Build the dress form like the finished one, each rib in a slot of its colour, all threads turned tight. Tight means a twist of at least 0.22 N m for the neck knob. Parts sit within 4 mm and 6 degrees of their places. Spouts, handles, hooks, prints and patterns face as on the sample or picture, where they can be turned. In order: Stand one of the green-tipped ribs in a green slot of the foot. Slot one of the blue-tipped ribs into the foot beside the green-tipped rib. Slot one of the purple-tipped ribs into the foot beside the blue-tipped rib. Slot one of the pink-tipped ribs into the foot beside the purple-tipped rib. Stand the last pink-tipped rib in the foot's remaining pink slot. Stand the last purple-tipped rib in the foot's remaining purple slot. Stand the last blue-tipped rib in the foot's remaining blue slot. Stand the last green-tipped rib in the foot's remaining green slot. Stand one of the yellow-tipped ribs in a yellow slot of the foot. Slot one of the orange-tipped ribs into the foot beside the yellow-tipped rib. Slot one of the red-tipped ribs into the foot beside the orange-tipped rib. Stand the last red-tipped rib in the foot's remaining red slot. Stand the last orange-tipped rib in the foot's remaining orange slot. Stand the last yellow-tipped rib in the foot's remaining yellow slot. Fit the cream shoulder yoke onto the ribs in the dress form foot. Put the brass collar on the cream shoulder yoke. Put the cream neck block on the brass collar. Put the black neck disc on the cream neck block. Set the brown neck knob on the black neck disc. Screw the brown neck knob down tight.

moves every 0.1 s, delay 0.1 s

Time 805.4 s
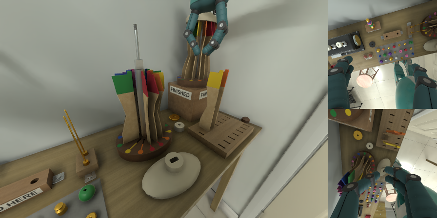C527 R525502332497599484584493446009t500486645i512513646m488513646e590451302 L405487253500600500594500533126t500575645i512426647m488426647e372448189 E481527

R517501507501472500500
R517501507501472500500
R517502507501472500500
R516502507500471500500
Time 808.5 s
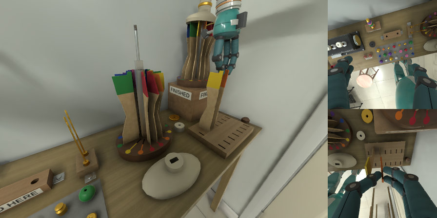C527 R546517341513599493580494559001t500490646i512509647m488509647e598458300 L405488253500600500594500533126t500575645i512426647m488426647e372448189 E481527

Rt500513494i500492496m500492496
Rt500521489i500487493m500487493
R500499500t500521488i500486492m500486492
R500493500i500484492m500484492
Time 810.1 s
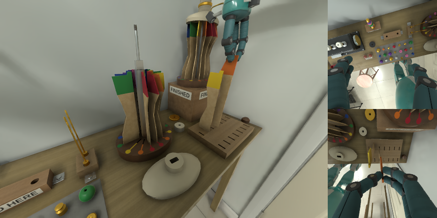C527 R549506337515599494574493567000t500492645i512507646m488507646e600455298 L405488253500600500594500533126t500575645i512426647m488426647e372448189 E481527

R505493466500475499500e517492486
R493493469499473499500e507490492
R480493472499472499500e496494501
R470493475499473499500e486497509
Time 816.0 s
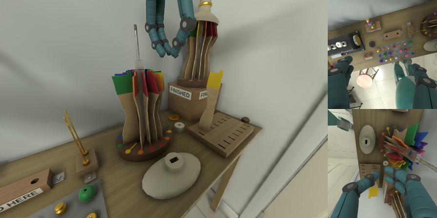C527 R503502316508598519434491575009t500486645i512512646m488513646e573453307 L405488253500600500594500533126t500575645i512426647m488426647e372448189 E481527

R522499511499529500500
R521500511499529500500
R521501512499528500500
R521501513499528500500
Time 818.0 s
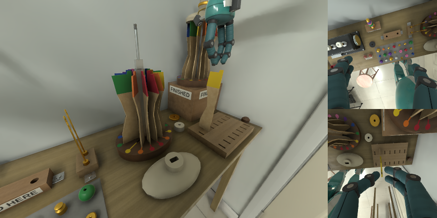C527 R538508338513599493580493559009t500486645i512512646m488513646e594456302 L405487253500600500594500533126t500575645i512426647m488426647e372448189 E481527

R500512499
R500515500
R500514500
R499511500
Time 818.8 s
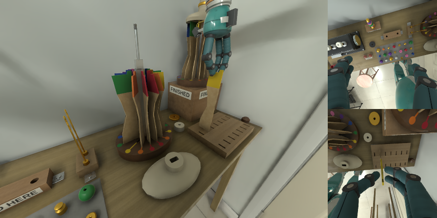C527 R538516338513599493580493559009t500486645i512512646m488513646e594459302 L405487253500600500594500533126t500575645i512426647m488426647e372448189 E481527

hold
Rt500504500i500496500m500496500
Rt500505500m500495500
Ri500496500
Rt500505500i500495500m500495500
Rt500499500i500495500m500498500
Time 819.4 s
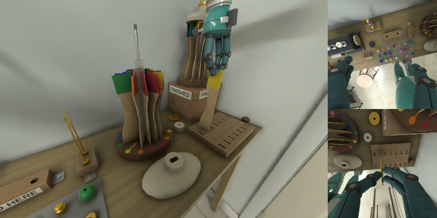C527 R538516338513599493580493559002t500490646i512509647m488509647e594459302 L405487253500600500594500533126t500575645i512426647m488426647e372448189 E481527

Rt500504498i500497499m500497499
Rt500512494i500492496m500491496
Rt500521489i500488493m500486493
R500499500t500521488i500486492m500485492
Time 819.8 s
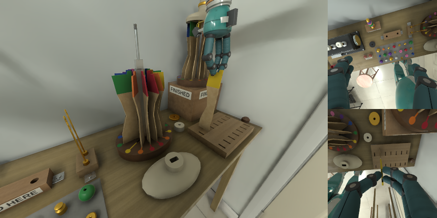C527 R538516338513599493580493559000t500491645i512507646m488507647e594459302 L405487253500600500594500533126t500575645i512426647m488426647e372448189 E481527

R500493500t500520489i500485493m500484492
R500486500i500485493
R500481500e498489498
R500480500
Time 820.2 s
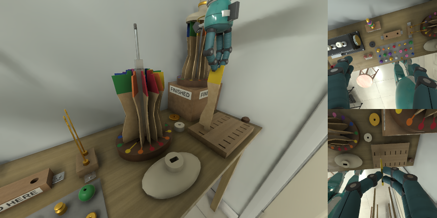C527 R538512338513599493580493559000t500492645i512507646m488507646e594458302 L405487253500600500594500533126t500575645i512426647m488426647e372448189 E481527

R499486500
hold
hold
hold
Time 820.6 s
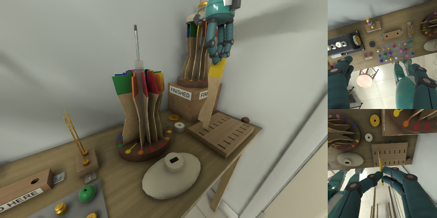C527 R538508338513599493580493559000t500492645i512507646m488507646e593456302 L405488253500600500594500533126t500575645i512426647m488426647e372448189 E481527

R494497495500496499500
R487495489500490499500
R477495481501483498500
R470496475502478496500
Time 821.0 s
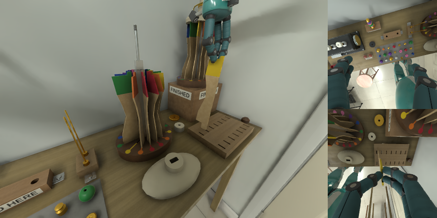C527 R534507335515599495574492567000t500492645i512507646m488507646e592455302 L405488253500600500594500533126t500575645i512426647m488426647e372448189 E481527

R463496471501475497500
R460496469500473499500
R459497468500472500500e471493507
R459497469500473500500e469485504
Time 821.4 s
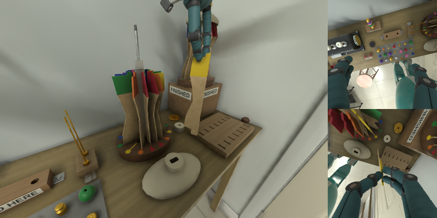C527 R521505324519598502548489587000t500492645i512507646m488507646e582454305 L405488253500600500594500533126t500575645i512426647m488426647e372448189 E481527

R458498471499473500500e466487503
R458497473499472500500e464492502
R459499475499473500500
R458499478500473500500
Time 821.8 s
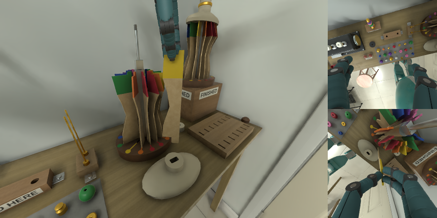C527 R503504311517598510508489599000t500492645i512507646m488507646e568449307 L405487253500600500594500533126t500575645i512426647m488426647e372448189 E481527

R459499482500473500500
R460499485500473500500
R463500489500473500500
R466500494500472500500
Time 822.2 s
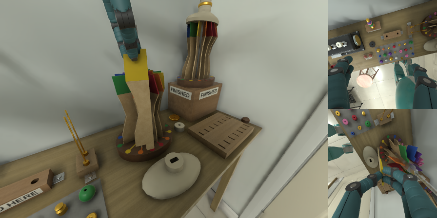C527 R483504302512598517463489592000t500492645i512507646m488507646e551449306 L405488253500600500594500533126t500575645i512426647m488426647e372448189 E481527

R473500501500472501500
R480501507500473501500
R491503516500474500500
R501505523500474500500
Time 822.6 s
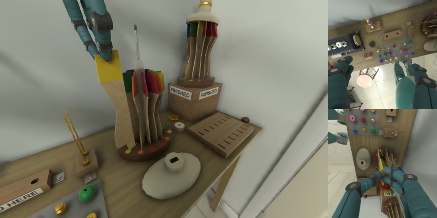C527 R472504303505598520429489570000t500492645i512507646m488507646e543451305 L405488253500600500594500533126t500575645i512426647m488426647e372448189 E481527

R508507526500478501500
R511508524500484501500
R509509517501490500500
R505510509501495500500
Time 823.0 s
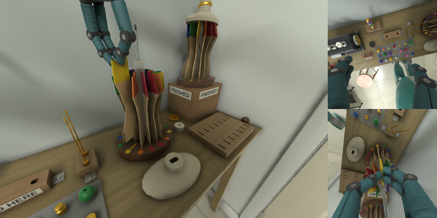C527 R475507314498598521412489547000t500492645i512507646m488507646e549454307 L405488253500600500594500533126t500575645i512426647m488426647e372448189 E481527

R502507503
hold
R500500500500500500500
hold
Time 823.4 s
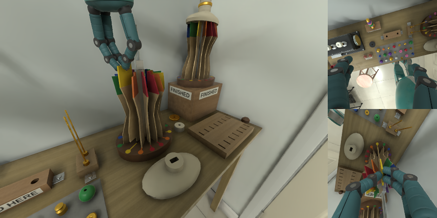C527 R475509315498598521411489544000t500492645i512507646m488507646e552456308 L405488253500600500594500533126t500575645i512426647m488426647e372448189 E481527

hold
R501500499
hold
R501500499
R500501499
R500504500
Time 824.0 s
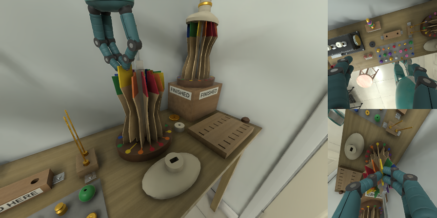C527 R476509315498598521411489544000t500492645i512507646m488507646e552456308 L405488253500600500594500533126t500575645i512426647m488426647e372448189 E481527

R500507500
hold
Rt500519490i500484492
hold
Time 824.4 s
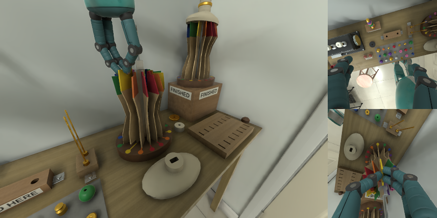C527 R476511315498598521411489544000t500492645i512507646m488507646e552457308 L405488253500600500594500533126t500575645i512426647m488426647e372448189 E481527

R500500500
R500501500
R500503500
R500506500
R500508501
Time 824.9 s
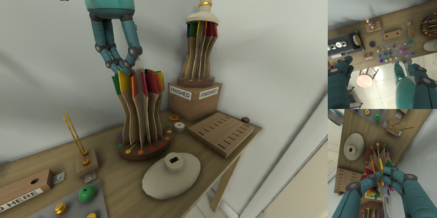C527 R476512315498598521411489544000t500492645i512507646m488507646e552457308 L405488253500600500594500533126t500575645i512426647m488426647e372448189 E481527

R500507501
R500504501
hold
hold
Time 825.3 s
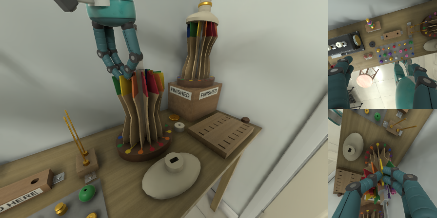C527 R476514315498598521411489544000t500492645i512507646m488507646e552459309 L405488253500600500594500533126t500575645i512426647m488426647e372448189 E481527

hold
R500501500t500510496i500492497m500492497
Rt500501500i500499500m500499500
R499496500t500499500i500501500m500501500
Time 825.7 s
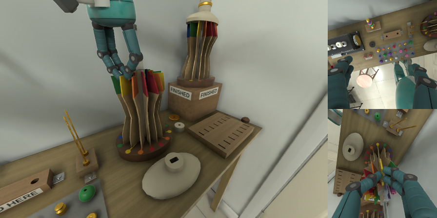C527 R476515315498598521411489544000t500491645i512508646m488507646e552459309 L405488253500600500594500533126t500575645i512426647m488426647e372448189 E481527

R499489500t500498500i500503500m500503500
R499483500t500497499i500503499m500503499
R500482500
R500487500i500502500m500503500e499490498
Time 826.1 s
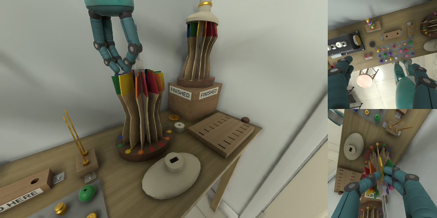C527 R475510315498598521411489544005t500489645i512511646m488510646e552457308 L405488253500600500594500533126t500575645i512426647m488426647e372448189 E481527

Rt500499500
Rt500499501
R500500500499499500500t500499501
Ri500501500
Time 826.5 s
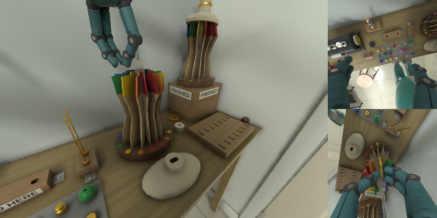C527 R475507315498598521411489544008t500487645i512512646m488512646e552455308 L405488253500600500594500533126t500575645i512426647m488426647e372448189 E481527

R500500500500500500500
hold
hold
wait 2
R502493498t500496500i500504500m500505500
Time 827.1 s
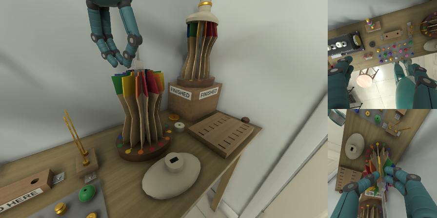C527 R475507315498598521411489543009t500486646i512513646m488512646e552455308 L405488253500600500594500533126t500575645i512426647m488426647e372448189 E481527

R505488494500502500500t500487500i500513500m500513500
R512489485500504500500t500479500i500520500m500521500
R520496476499506499500t500478500i500523500m500522500
R525504471497508499500i500516500m500516500
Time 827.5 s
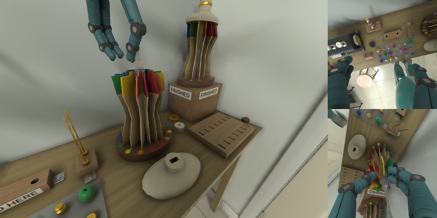C527 R478504312498598521412489546031t500475646i512523646m488523647e554452307 L405488253500600500594500533126t500575645i512426647m488426647e372448189 E481527

R527512469496510500500
R528520471495511500500
R527526475494511500500
R524533481493511501500
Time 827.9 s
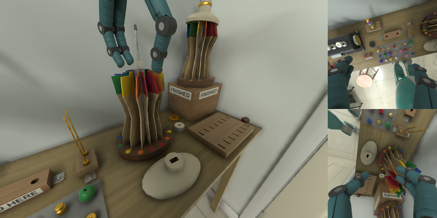C527 R489509299501599516419491558061t500461646i512538646m488538647e562454308 L405488253500600500594500533126t500575645i512426647m488426647e372448189 E481527

R522538486494511501500
R519541492494511501500e519521501
R516542497495511501500
R513543501496511501500
